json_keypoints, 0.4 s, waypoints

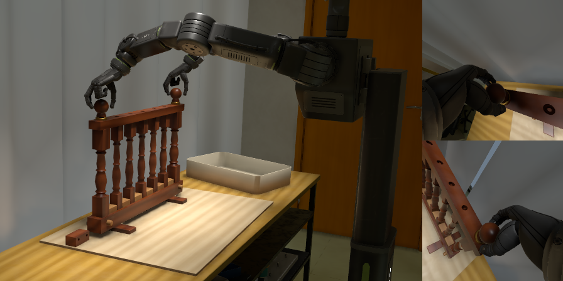R 707 -239 425, -2 -1 -100, 90 44 -2, 49, tips 13 8 105, 20 71 105, 5 70 106, -9 34 53, -18 34 47. L 702 255 425, 0 0 -100, -69 -72 0, 49, tips 13 -8 104, 20 -70 105, 6 -71 105, -8 -34 52, -18 -33 48. Base. Camera -314 1682 658, 40 -90 -19, -91 -42 4
{"right": {"points": [708.8, -238.0, 544.8, 675.5, -254.7, 425.5, 737.7, -223.9, 424.1], "thumb": [12.6, 8.5, 104.5], "index": [19.9, 70.6, 105.5], "middle": [5.1, 70.4, 105.6], "ring": [-8.5, 33.6, 53.5], "little": [-18.0, 33.8, 47.3]}, "left": {"points": [702.5, 255.5, 545.2, 678.5, 230.2, 425.3, 726.5, 280.4, 425.2], "thumb": [12.7, -8.4, 104.5], "index": [20.3, -70.0, 105.3], "middle": [5.6, -70.8, 105.2], "ring": [-8.5, -34.1, 51.7], "little": [-17.8, -32.9, 47.8]}, "base": [0.0, 0.0, 0.000]}

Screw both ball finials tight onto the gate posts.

{"right": {"points": [707.7, -239.2, 544.5, 681.7, -263.0, 424.7, 732.5, -216.3, 424.3], "thumb": [12.8, 8.6, 104.5], "index": [20.2, 69.9, 105.5], "middle": [5.6, 70.2, 105.6], "ring": [-8.5, 33.6, 55.3], "little": [-18.1, 33.7, 48.3]}, "left": {"points": [701.5, 253.6, 544.6, 685.5, 222.8, 424.6, 717.4, 284.4, 424.6], "thumb": [13.0, -8.4, 104.5], "index": [19.5, -70.2, 105.3], "middle": [5.6, -70.9, 105.6], "ring": [-8.5, -34.1, 54.8], "little": [-17.9, -32.8, 49.7]}, "base": [0.0, 0.0, -0.001]}
